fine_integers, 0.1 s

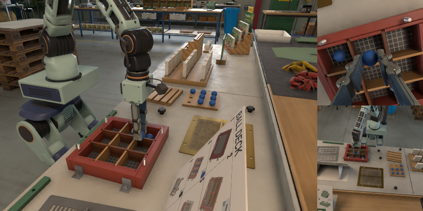R 470 -194 101, 0 -1 -100, 1 -100 1, 28. Base. Camera 714 -733 500, -28 84 -46, 95 32 0
46985,-19393,10069,31356,148,-59,2815,0,0,0

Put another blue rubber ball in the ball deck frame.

47084,-19408,7969,31445,13,-37,2257,-1,-2,0
